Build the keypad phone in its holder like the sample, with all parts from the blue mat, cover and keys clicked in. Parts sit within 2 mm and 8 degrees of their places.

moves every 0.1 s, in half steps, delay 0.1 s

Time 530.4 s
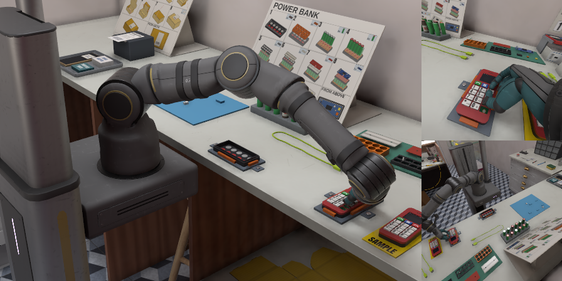C526 R571654500467582547582500557000t515529591i515548592m506536558e513588510

Rt500499500i500504500m500500502
Rm500500503
Ri500501500m500500504
hold
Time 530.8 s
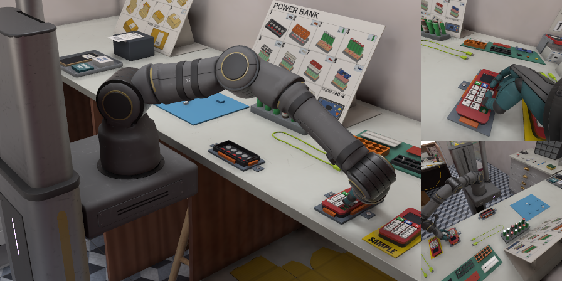C526 R571654500467582547582500557004t515527590i515552592m506536560e513588510

R500498500
R500498500494500497500
R500496502486500489500e499476528
R500496502474500483500
R499496504469500479500
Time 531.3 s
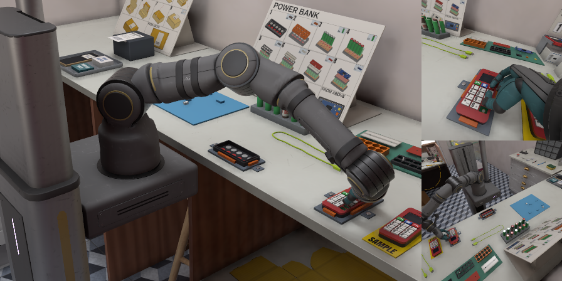C526 R571654500470585544582500557004t515528590i515551592m506536562e513587511

R500494502468500476500
R500494502468500476500
R498496502471500481500
hold
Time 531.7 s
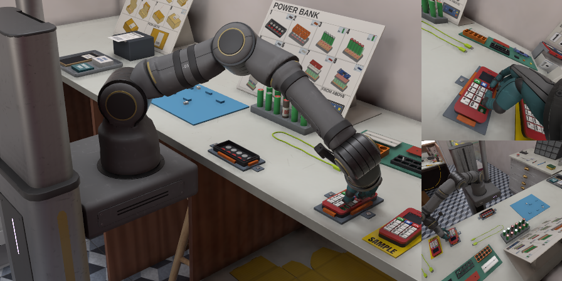C526 R572654500481594528582500557004t515528590i515551592m506536562e511579519

R500498502
hold
Rt500505500i500495500
hold
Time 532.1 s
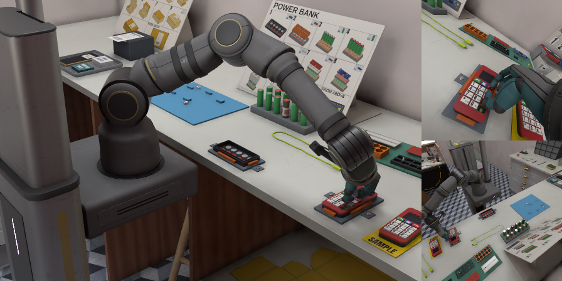C526 R572653500484596522582500557004t515528590i515551592m506536562e510575522

Ri501494500
Rt500503500i501494499
Rt500503500
Rt500503500
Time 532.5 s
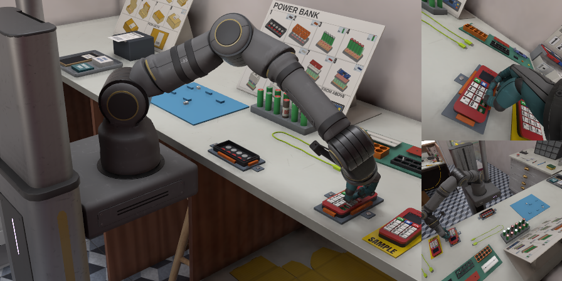C526 R572653500484596522582500557000t515533591i516544592m506536562e510575522

R500502500t500502500i500499500
Rt500502498i500497498
R500506500m500500498
R500510500m500500497
R500514500
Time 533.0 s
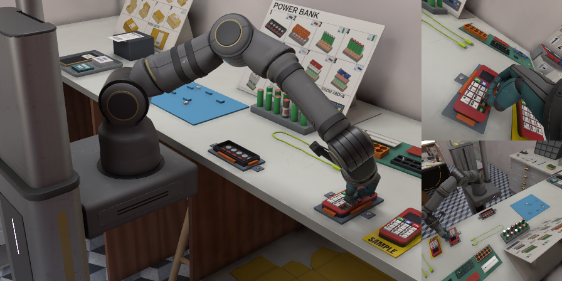C526 R572654500484596522582500557000t515534590i516543591m506536561e510576522

R502514500m500500498
R502514502t500503499i501496498
Rt500506498i501494497m500500498
Rt501508497i502492496m500500497
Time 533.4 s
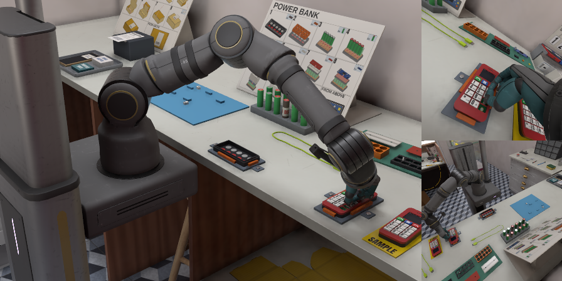C526 R572655499484596522582500557000t515533589i516543591m506536558e510576522

hold
Rm500500497
hold
hold
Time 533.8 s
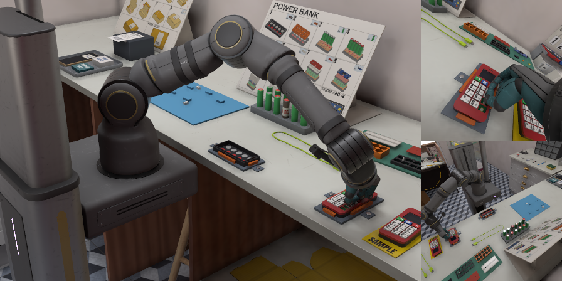C526 R572655499484596522582500557000t515533589i516542591m506537555e510576522

R500504502m500501499
R500496502i502493496
R500488502t501504498i501497497m500500501
R500480502t500497500i499505500m500498503
R497466504t500492500i499511500m499499505
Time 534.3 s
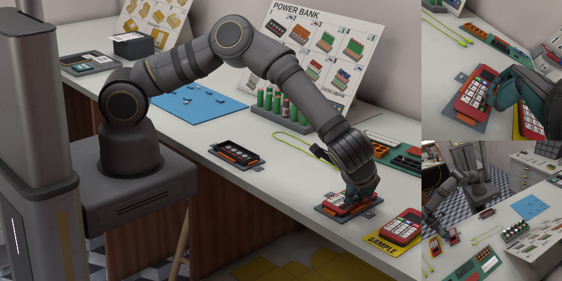C526 R572655500484596522582500557000t515533590i516542591m506537554e510576522

R494456511500498500500t500492501
R483450528500492500500i499507501m500500503
R470446548502486500500m500501504
R453450573504478503500e466450543
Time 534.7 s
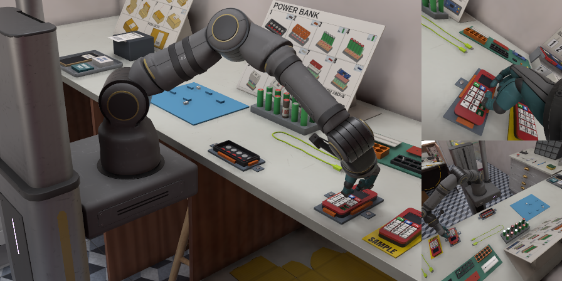C526 R571649501484596522582500558006t515526590i515553591m505536559e508572523

R439458595504470503500e459446552
R430472614503464505500
R422484625503462505500m500500501
R419492628505460507500
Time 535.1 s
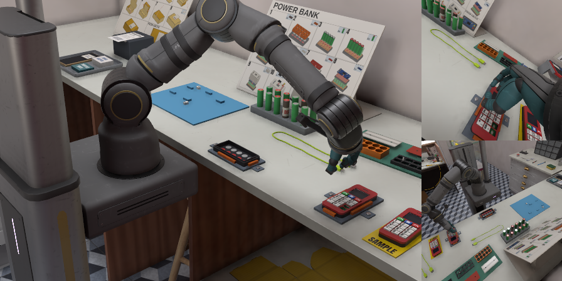C526 R563642514480596521573500568007t515526590i515554592m505537562e502564530

R417496630505460507500
R417500632505460507500
R417502632503460507500e447466538
R417500632503460507500e447470536
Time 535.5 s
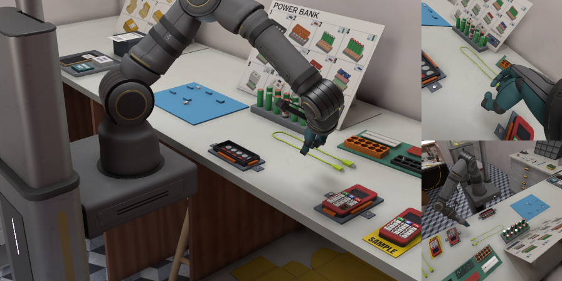C526 R550641533474595518558500582008t515525590i515554592m505537562e494557537

R417500630503458507500e450474532
R417500630503460507500e453478527
R417500630503460507500e455482525
R417500630503460507500
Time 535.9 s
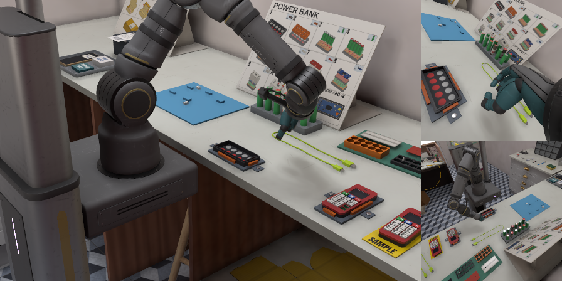C526 R537641553467594513539501592008t515525590i515554592m505537562e485552542

R417500630503460507500
R417500628501460506500
R417500628501460506500
R417500630501460506500
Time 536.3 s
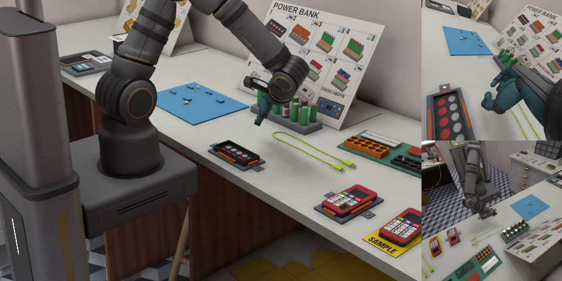C526 R524641573462592507518501598008t515525590i515554592m505537562e479550545

R417500630501460506500
R415500630501460508500
R416500628501462506500
R416500628501462506500e489522555
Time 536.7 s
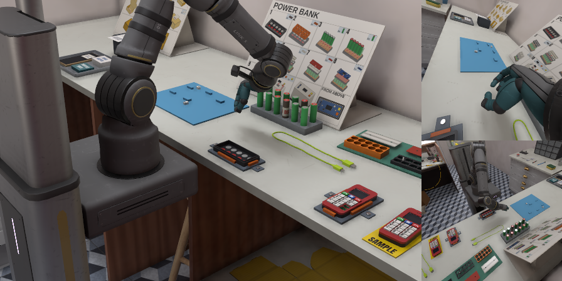C526 R511641593459591498497501600008t515525590i515554592m505537562e476550551

R417500630501462506500
R417500630501460506500
R417502630499460506500
R416508628499462506500
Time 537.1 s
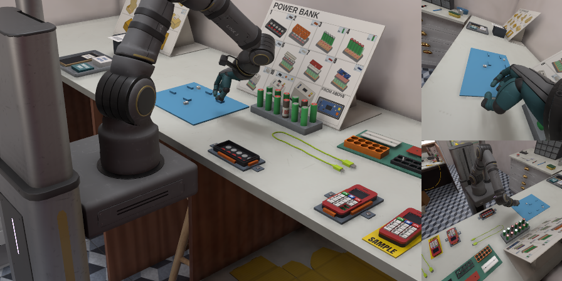C526 R498641613457590489476501597008t515525590i515554592m505537562e475554559

R418516624499464506500
R426528611499468506500
R437538595499472506500
R454546569499478504500e501564557
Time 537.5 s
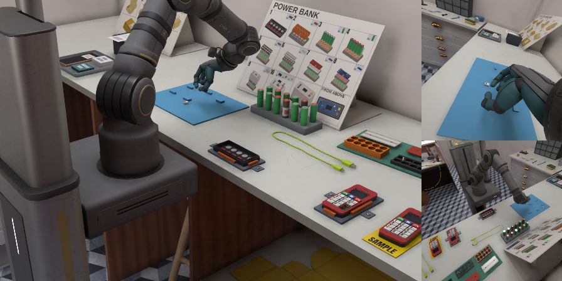C526 R486643632458588479457501590008t515525590i515554592m505537562e475562570

R470548546e501554545
R486542524502492500500
R494534509
hold
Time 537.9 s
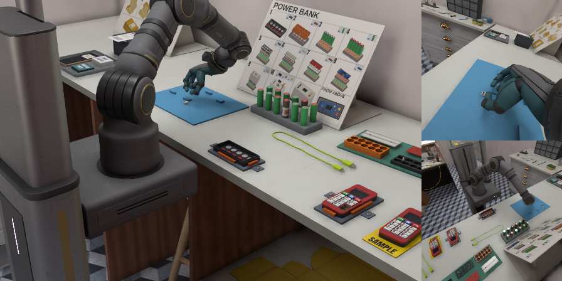C526 R480651641459587474448501585008t515525590i515554592m505537562e475571578

R500510500
hold
hold
hold
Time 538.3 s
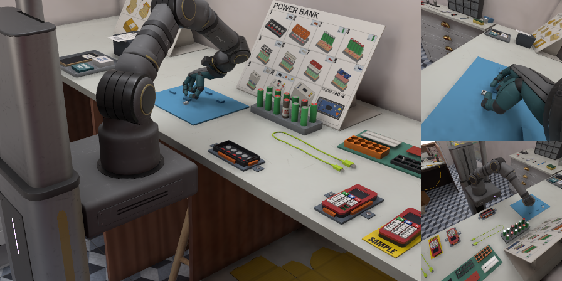C526 R479653642459587474447500585008t515525590i515554592m505537562e475573579

hold
hold
R502498498
R503498496
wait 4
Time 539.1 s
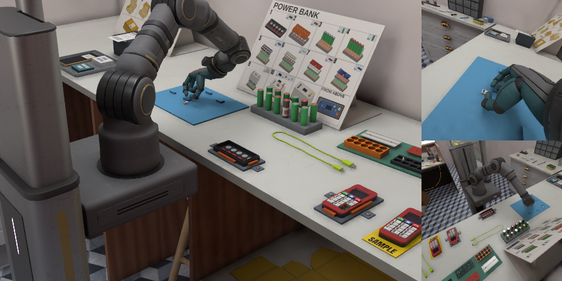C526 R479653641459588474447500585008t515525590i515554592m505537562e475573579

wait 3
R496502497
R490506496
R488510498
R488514498
R492516499
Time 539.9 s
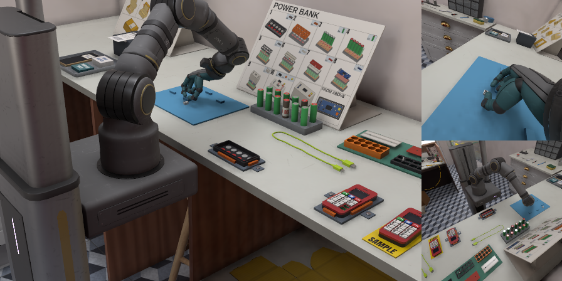C526 R478654641459588474447500585008t515525590i515554592m505537562e475573579

R496516497
R498512498
hold
hold
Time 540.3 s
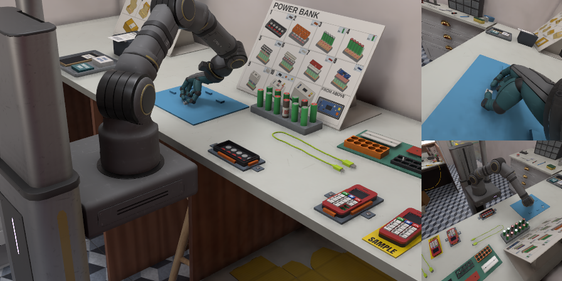C526 R477657641459587474447500585008t515525590i515554592m505537562e475573579

hold
Rt500504500i501495500
hold
Ri501495500
Ri500495500
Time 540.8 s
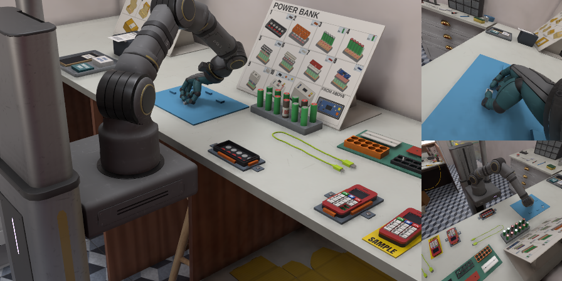C526 R477657641459588474447500585003t515528590i515551592m505537562e475574579

Rt499502500i500495500
Rt499502500i500495499
Rt500500499i500498498
Rt501501499i501497498m500500498
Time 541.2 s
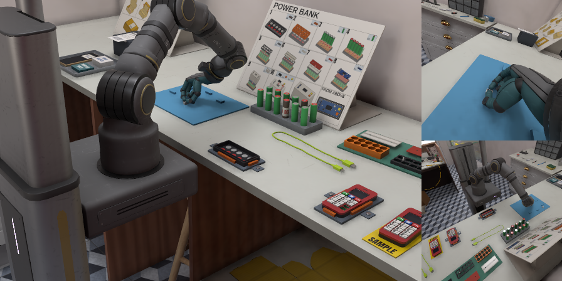C526 R477657641459588474447500585000t514529591i515547593m505537562e475574579

Rt501502498m500500497
Rt500504498
Rm500500497
hold
